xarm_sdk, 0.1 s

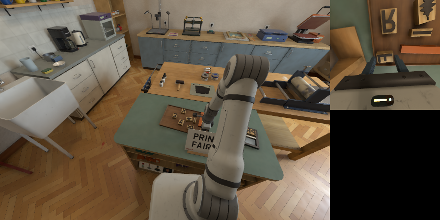R 499 -102 41, 1 0 -100, 98 -20 1, 54. Base. Camera 4 155 769, 69 4 -73, 6 -100 0
arm.set_servo_cartesian([498.8, -101.8, 40.9, 179.7, 0.2, 78.6])
arm.set_gripper_position(418)
base.move(0.0, 0.0, 0.0)

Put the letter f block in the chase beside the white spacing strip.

arm.set_servo_cartesian([499.0, -101.8, 35.7, 179.6, 0.2, 78.6])
base.move(0.1, 0.0, 0.0)
